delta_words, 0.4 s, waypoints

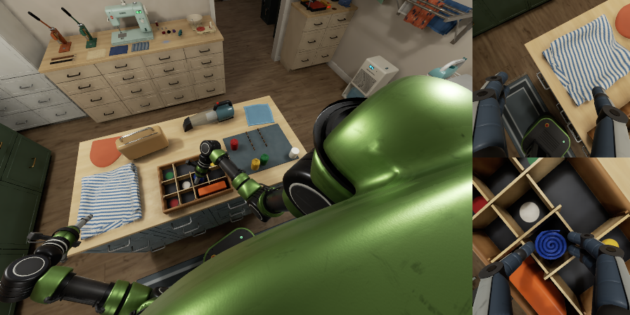R -209 853 368, -33 94 9, 25 -1 97, 51, tips 0 -34 145, 12 34 147, -12 34 146. L -602 688 48, -48 86 15, 29 -1 96, 126, tips 0 75 145, 12 -74 147, -12 -74 147. Base. Head -34 60. Camera 933, 0 87 49, 100 0 0

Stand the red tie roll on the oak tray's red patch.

R right 30 up 56 away 36 cw 9 tipleft 1 open 33t500483500i500517500m500517500 L right 0 B500500500 E500500
